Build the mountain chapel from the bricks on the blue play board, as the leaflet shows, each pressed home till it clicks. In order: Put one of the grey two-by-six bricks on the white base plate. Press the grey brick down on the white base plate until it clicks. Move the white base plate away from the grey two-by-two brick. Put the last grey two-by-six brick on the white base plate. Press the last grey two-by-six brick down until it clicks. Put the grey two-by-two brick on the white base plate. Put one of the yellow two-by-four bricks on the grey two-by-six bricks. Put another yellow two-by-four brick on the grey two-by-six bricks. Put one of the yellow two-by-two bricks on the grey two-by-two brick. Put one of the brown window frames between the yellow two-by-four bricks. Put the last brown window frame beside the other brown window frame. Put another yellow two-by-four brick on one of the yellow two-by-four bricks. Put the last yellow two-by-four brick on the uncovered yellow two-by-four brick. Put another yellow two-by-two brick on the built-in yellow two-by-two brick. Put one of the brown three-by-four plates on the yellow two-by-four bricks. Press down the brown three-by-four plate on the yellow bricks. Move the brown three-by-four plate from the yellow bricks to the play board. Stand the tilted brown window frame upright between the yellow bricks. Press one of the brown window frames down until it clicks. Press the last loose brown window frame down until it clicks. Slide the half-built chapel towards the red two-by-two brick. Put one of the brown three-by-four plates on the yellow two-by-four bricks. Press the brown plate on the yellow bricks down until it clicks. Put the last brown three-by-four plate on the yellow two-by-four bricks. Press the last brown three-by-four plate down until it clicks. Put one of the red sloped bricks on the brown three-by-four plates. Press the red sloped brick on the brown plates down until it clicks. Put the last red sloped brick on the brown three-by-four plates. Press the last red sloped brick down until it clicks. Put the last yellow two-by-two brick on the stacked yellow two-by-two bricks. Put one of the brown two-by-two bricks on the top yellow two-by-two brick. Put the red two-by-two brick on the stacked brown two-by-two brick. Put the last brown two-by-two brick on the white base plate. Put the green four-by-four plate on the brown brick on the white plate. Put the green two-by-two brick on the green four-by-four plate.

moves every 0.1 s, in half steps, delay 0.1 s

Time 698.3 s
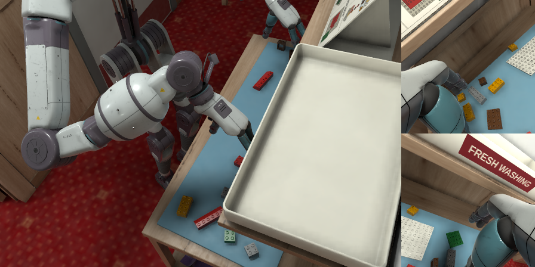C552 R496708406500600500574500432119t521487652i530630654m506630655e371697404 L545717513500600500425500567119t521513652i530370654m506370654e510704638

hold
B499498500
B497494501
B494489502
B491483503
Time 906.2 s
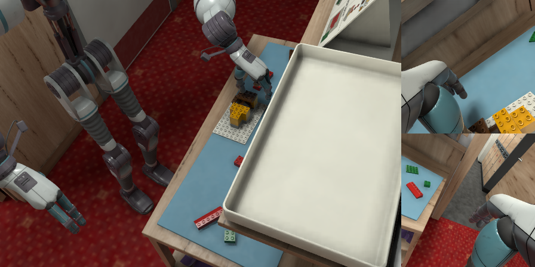C552 R381708363500600500578500438119t521486652i530630654m506630655e248659400 L519738476509599494416511553050t522490654i521394654m508446593e477697608

L504520494
L502522499
L499526503
L499532503
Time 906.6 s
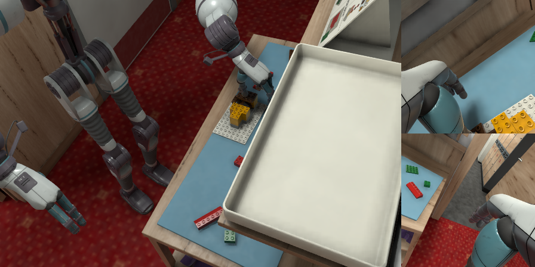C552 R381708363500600500578500438119t521486652i530630654m506630655e248659400 L519741475508599494416510553050t522490653i521394654m508446593e477698607

L501536502
L501542502
L501548502t499502500
L502554504
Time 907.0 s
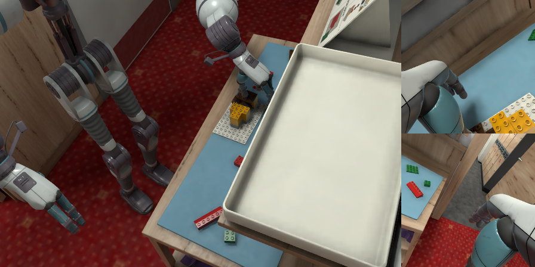C552 R381708363500600500578500438119t521486652i530630654m506630655e248659400 L519741475506600495416508553049t522489653i521394654m508446593e477698606

L502560504t499503500
L502564506t499504501
L504564505
L504560505t500506502
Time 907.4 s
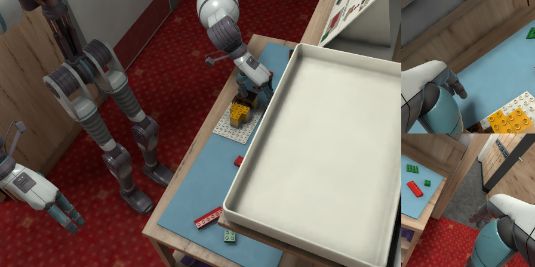C552 R380709363500600500578500438119t521486652i530630654m506630655e248659400 L519742475503600496416505554047t521487652i521394654m508446593e477698605

L504548505494498485500t500507502
L504532505t500508502
L504516505t500509502
L504504505t500510501e486498519
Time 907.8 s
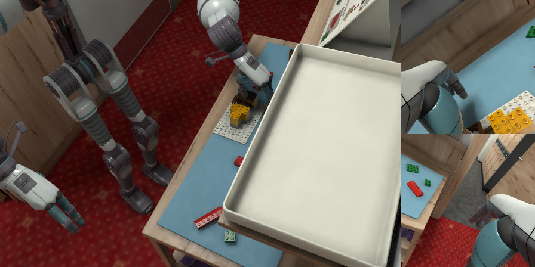C552 R381709363500600500578500438119t521486652i530630654m506630655e248659400 L519742475503600497416504553047t522487653i521394654m508446593e478698605

L502498504
L499496503t498509500
Lt498506499
Lt499500499
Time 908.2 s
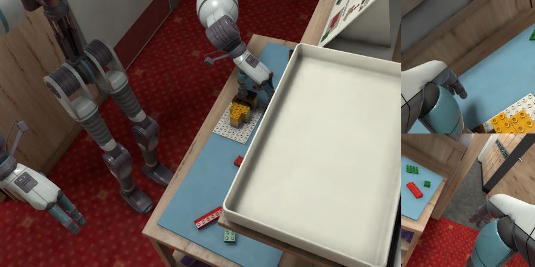C552 R382708363500600500578500438119t521486652i530630654m506630655e248659400 L520740475508600495416509553055t522495654i521394654m508446593e477698606

Lt500495499
Lt500494500
hold
Lt500498500
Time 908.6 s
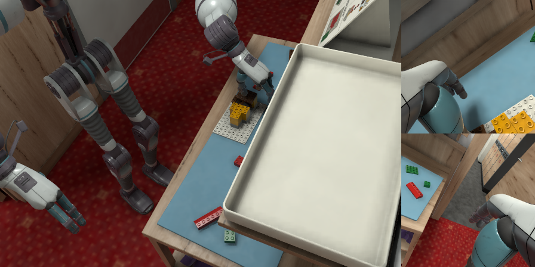C552 R381708363500600500578500438119t521486652i530630654m506630655e248659400 L520740475509599494416511553052t521492653i521394654m508446593e477697607

hold
hold
hold
L492502508501500502500t500499500i500502500
L482496514502498506500t500497499i500501500
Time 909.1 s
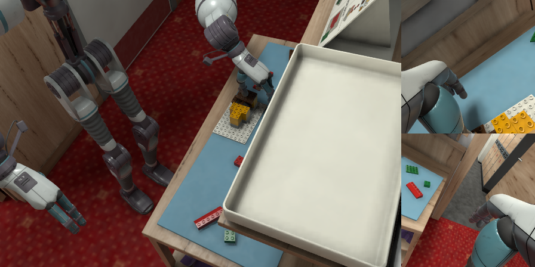C552 R381708363500600500578500438119t521486652i530630654m506630655e248659400 L519740475509599494416511553050t521490653i521394654m508446593e476697608

L469496524505496507500t501493500i501508500m500500499
L461498532506496508500t500499500i500502499m500500501
L455500537507496510500t497500500
L455502537507496510500t497502499m500500501
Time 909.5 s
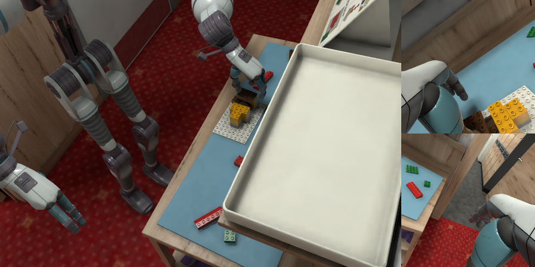C552 R381708363500600500578500438119t521486652i530630654m506630655e248659400 L513739481504600497414505551044t521486653i522399654m508446593e475696610

L469516524506498508500
L486526513504498505500
L495530504t501500500
L498526501
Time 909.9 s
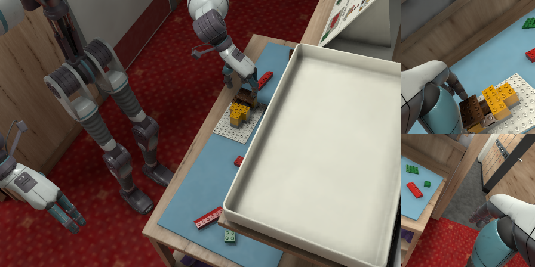C552 R381708363500600500578500438119t521486652i530630654m506630655e248659400 L507742485500600500413500549046t519488652i521397653m508446593e473695614

L500516500
hold
L498510501
hold
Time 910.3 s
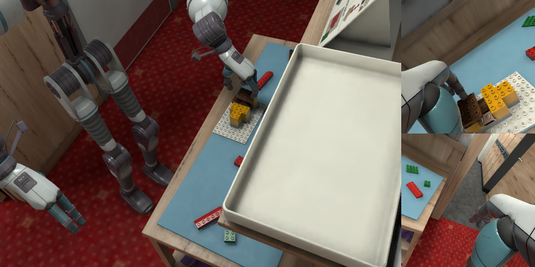C552 R381708363500600500578500438119t521486652i530630654m506630655e248659400 L507744485501600500413501549046t520487652i521397653m508446593e472696614

Lt502500499i501502497
L500520500t502496494i501505491
L500528500502502506500t503492486i502508489e502500499
L496526502t503490483i500501503e502500499
